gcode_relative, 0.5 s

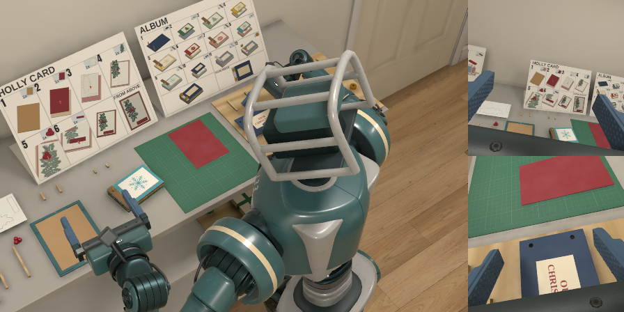R 451 -392 885, 23 77 -59, 96 -28 0, 100. L 272 359 1326, 93 -35 -7, -35 -94 1, 110. Base. Camera -358 760 2287, 40 -52 -75, -78 -62 1

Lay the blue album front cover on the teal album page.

T1 G91 G1 X6.9 Y14.4 Z-30.8
